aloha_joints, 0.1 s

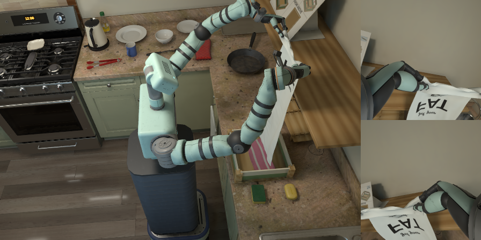R joints 101 32 -3 63 89 -111 110, 555 -94 1659, 22 87 -45, 97 -24 0, 0, tips 13 34 105, 18 42 105, 4 40 106. L joints 118 59 -63 64 123 -72 99, 554 110 1660, 22 -86 -46, -97 -25 0, 0, tips 14 -35 105, 19 -43 106, 5 -40 105. Torso joints 421. Base. Camera 116 -968 2421, -2 65 -76, 100 -5 -7
[2.055, 1.025, -1.094, 1.120, 2.149, -1.258, 1.727, 0.00, 0.014, -0.035, 0.105, 0.019, -0.043, 0.106, 0.005, -0.040, 0.105, 1.765, 0.558, -0.048, 1.103, 1.555, -1.932, 1.918, 0.00, 0.013, 0.034, 0.105, 0.018, 0.042, 0.105, 0.004, 0.040, 0.106, 0.421, 0.000, 0.000, 0.000]

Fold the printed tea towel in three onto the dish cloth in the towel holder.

[2.018, 1.010, -1.087, 1.105, 2.128, -1.217, 1.692, 0.00, 0.016, -0.062, 0.093, 0.015, -0.025, 0.097, 0.004, -0.032, 0.101, 1.739, 0.545, -0.049, 1.091, 1.519, -1.884, 1.873, 0.00, 0.016, 0.061, 0.092, 0.016, 0.023, 0.096, 0.004, 0.030, 0.100, 0.421, 0.000, 0.000, 0.000]
